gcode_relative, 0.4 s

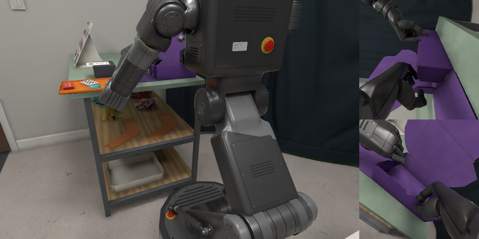R 475 -36 882, 5 1 -100, 99 14 5, 0, tips 16 39 124, 26 52 126, 8 50 125, -10 43 56, -22 41 51. L 557 127 881, 75 -17 -64, -7 94 -34, 17, tips 16 -24 106, 17 -69 108, 6 -44 77, -10 -40 66, -21 -39 60. Base. Camera -611 444 1148, 83 -35 -44, -38 -93 2

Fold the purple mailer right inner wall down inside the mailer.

T1 G91 G1 X0.0 Y0.0 Z0.0 A0.0 B0.0 C0.0 S0.4
T2 G91 G1 X-38.2 Y44.6 Z40.4 A-5.6 B6.4 C11.2 S28.8
T2 M100 (thumb) -1.0 7.9 1.1
T2 M100 (index) -1.0 -8.1 0.1
T2 M100 (middle) 0.0 0.0 -2.0
